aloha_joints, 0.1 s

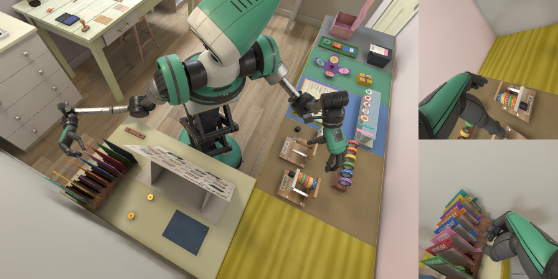R joints -15 24 105 67 102 -99 -3, 85 -664 876, 82 54 -18, 55 -83 3, 11, tips 15 34 124, 21 60 125, 4 60 125, -12 60 122, -28 62 109. L joints 64 29 -19 112 36 -115 29, 540 204 1055, 0 0 -100, -100 0 0, 96, tips 15 12 123, 21 -106 124, 4 -106 125, -13 -107 122, -28 -104 102. Torso joints 204. Base. Camera 673 -336 1739, -44 23 -87, 39 92 5
[1.120, 0.503, -0.332, 1.948, 0.628, -2.015, 0.511, 1.00, 0.015, 0.012, 0.123, 0.021, -0.106, 0.124, 0.004, -0.106, 0.125, -0.013, -0.107, 0.122, -0.028, -0.104, 0.102, -0.256, 0.415, 1.833, 1.166, 1.774, -1.731, -0.060, 0.11, 0.015, 0.034, 0.124, 0.021, 0.060, 0.125, 0.004, 0.060, 0.125, -0.012, 0.060, 0.122, -0.028, 0.062, 0.109, 0.204, 0.000, 0.000, 0.000]

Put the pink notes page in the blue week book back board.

[1.119, 0.503, -0.332, 1.948, 0.628, -2.015, 0.511, 1.00, 0.015, 0.012, 0.123, 0.021, -0.106, 0.124, 0.004, -0.106, 0.125, -0.013, -0.107, 0.122, -0.028, -0.104, 0.102, -0.250, 0.408, 1.826, 1.160, 1.770, -1.728, -0.074, 0.11, 0.015, 0.034, 0.125, 0.021, 0.060, 0.125, 0.004, 0.059, 0.126, -0.013, 0.061, 0.122, -0.028, 0.062, 0.109, 0.204, 0.000, 0.000, 0.000]
